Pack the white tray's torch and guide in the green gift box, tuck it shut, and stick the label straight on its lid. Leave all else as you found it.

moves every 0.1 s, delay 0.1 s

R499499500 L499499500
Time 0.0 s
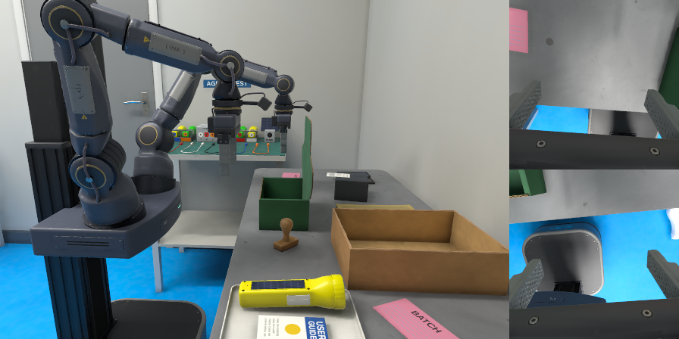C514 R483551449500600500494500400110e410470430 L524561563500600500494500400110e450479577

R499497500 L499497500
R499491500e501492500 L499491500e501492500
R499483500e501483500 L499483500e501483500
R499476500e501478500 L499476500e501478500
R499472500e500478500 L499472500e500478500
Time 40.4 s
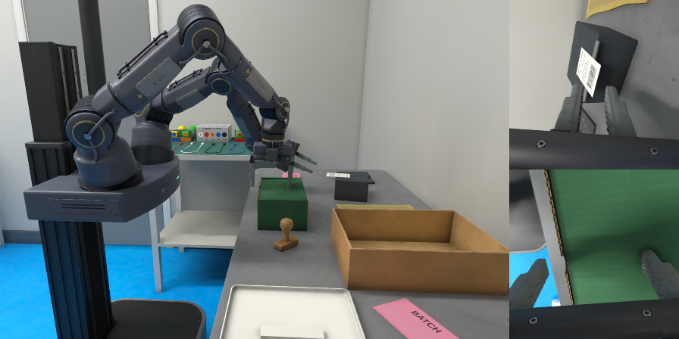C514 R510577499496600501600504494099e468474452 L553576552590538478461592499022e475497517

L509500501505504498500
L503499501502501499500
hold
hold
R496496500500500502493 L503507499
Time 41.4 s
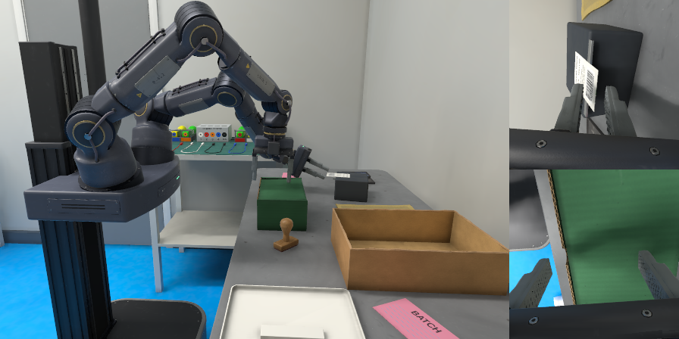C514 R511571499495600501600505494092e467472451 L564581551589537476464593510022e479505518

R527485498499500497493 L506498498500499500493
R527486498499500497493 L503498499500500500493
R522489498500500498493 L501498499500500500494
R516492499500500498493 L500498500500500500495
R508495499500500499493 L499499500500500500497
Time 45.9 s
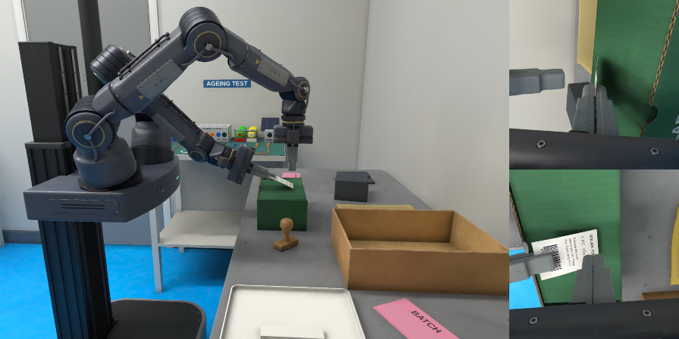C514 R525565498500600500600500495000e469475453 L513570498593538495462593502000e408492480

R499522500 L499508500e503508497
R499521501 L499504500e503505499
R499517501 Le502502500
R499513501 L499500501
R499508500
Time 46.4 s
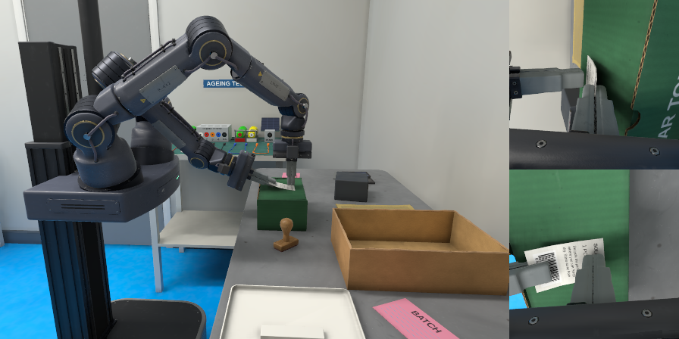C514 R525576498499600500600501495000e472479454 L513574498593538495462593502000e409496479

R499505500 L499499501500500500512
R499503500 L499497501
L499496501
hold
hold
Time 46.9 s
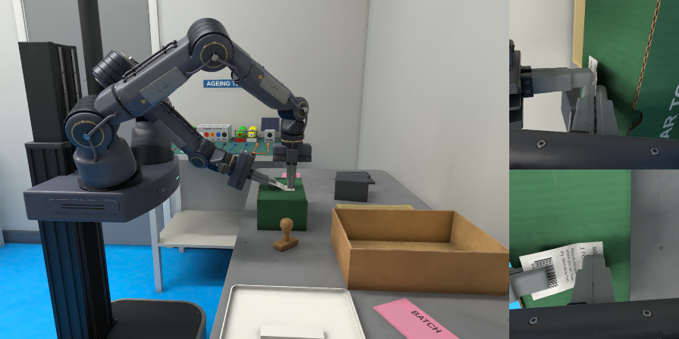C514 R525577498500600500600500495000e473480454 L513574498592538495462593502000e409495479

hold
hold
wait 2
L499499506
L499499513
L498499521
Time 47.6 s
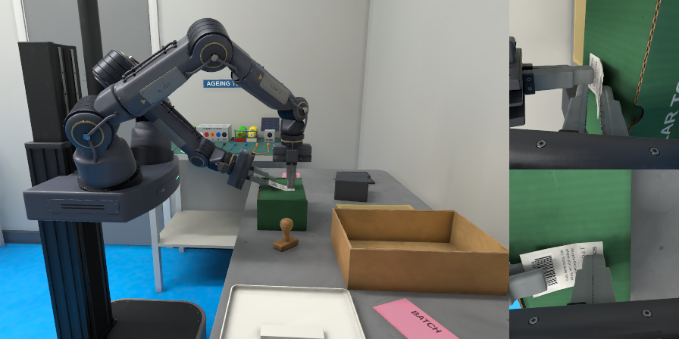C514 R525578498500600500600500495000e473480454 L513574500592538496462593502012e409495479

R499502500 L497498526500500500504
R499498500 L497496530
R497494500 L498493532500500501516
R487493501 L500488534500500503500
R477495503 L501483538500500504528
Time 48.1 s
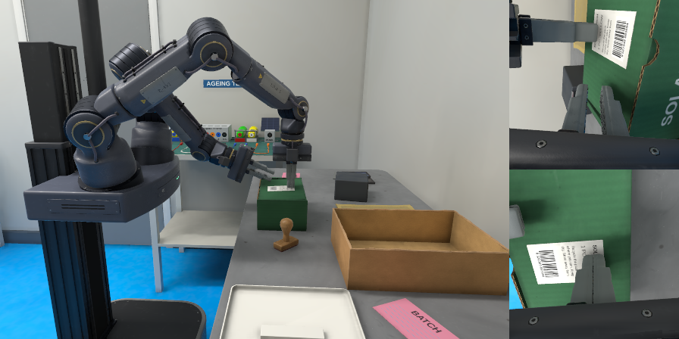C514 R524576498500600500600500495000e472480454 L512572514592539496461592502020e419490482

R481501502 L501482539500500505500
R490506501 L501481540500500505513
R497507500 L502482539500500505500
R498505500 L502482538500500505506
L501485531500500504500
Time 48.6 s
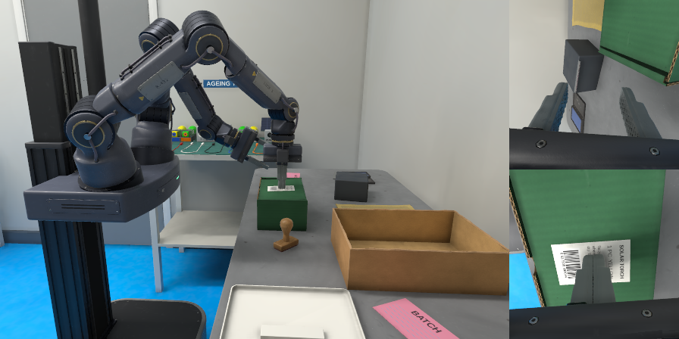C514 R518578498500600500600500495000e470476453 L513562534588547495453588502060e434473497

R499502500 L500489523
R499498500 L500494512500500501500
R497494500 L500498504
R487493501
R478495502
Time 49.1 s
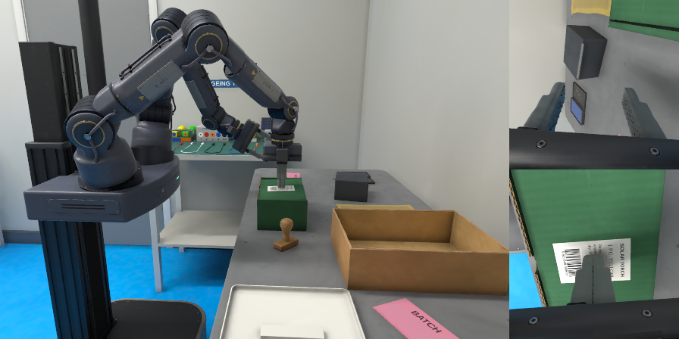C514 R517577498500600500600500495000e470476453 L513559542586550495450586502060e439464508

R481501502
R490506501
R497508500
R499505500
R499502500
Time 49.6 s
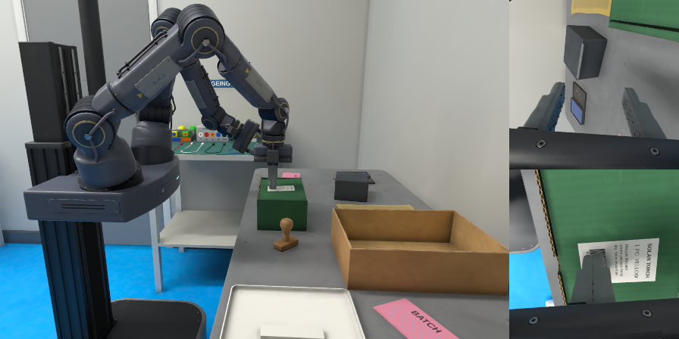C514 R511578499500600500600500495000e468473453 L513559542586550495450587502060e439464508

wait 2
R499496500
R499488499500500500506
R499477497
R499470492500500500533
R498468480
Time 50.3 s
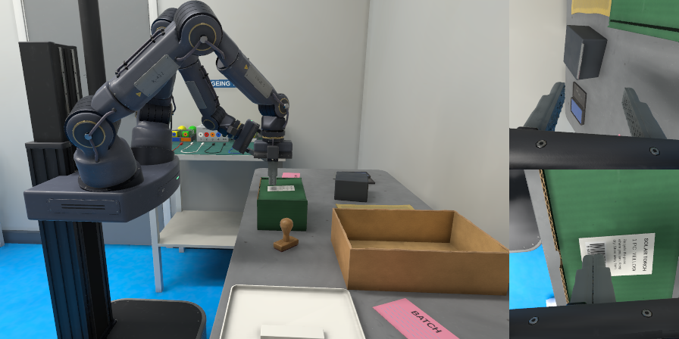C514 R511574498500600500600500495001e466471451 L513559542586550495450587502060e439464508

R498470469500500500540
R497471462500500500535 L499499500
R497473461500500500536
R497478468
R498484477
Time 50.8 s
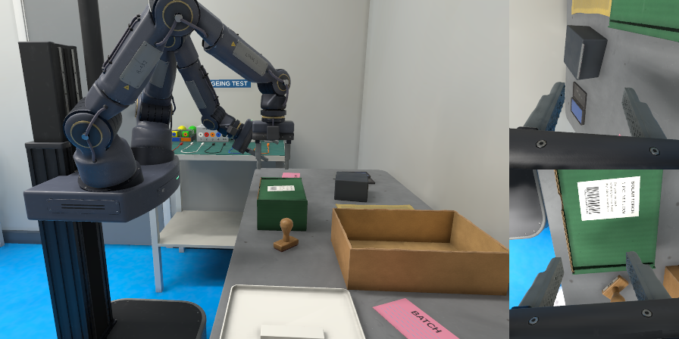C514 R511558482500600500600500495073e456463440 L513559542586550495450587502060e439464508

R498491488
hold
hold
hold
hold
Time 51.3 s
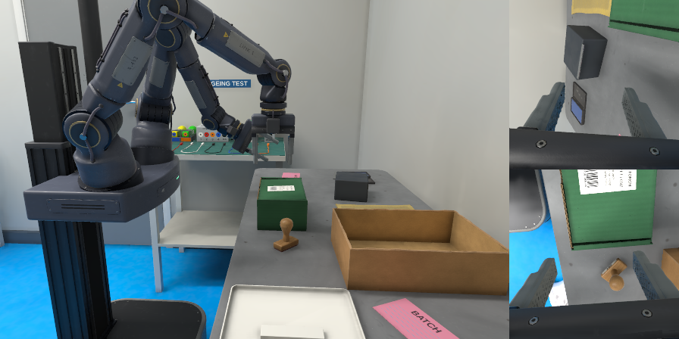C514 R510554476500600500600500495080e452461436 L513559542586550495450587502060e439464508

hold
hold
R500499501
hold
hold
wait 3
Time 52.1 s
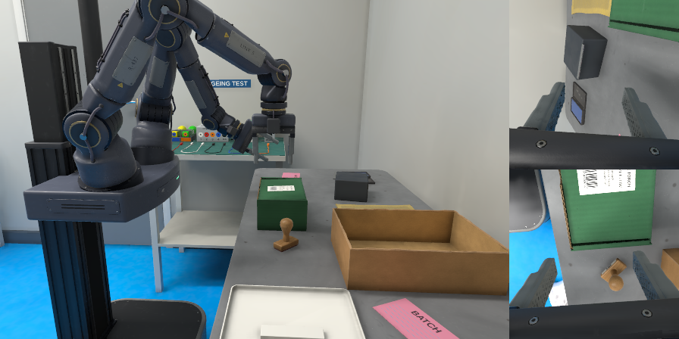C514 R510554476500600500600500495080e452461437 L513559542586550495450587502060e439464508

hold
hold
hold
hold
hold
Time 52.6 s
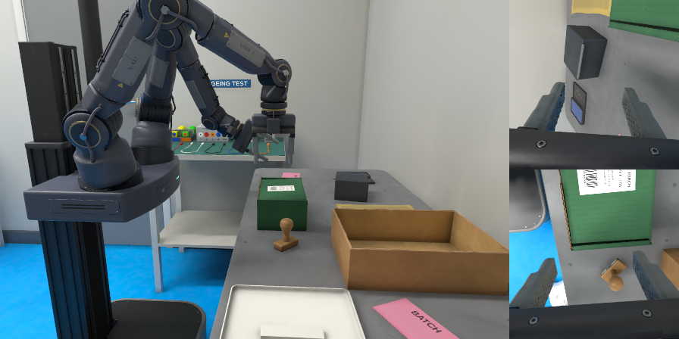C514 R510554476500600500600500495080e452461437 L513559542586550495450587502060e439464508

done
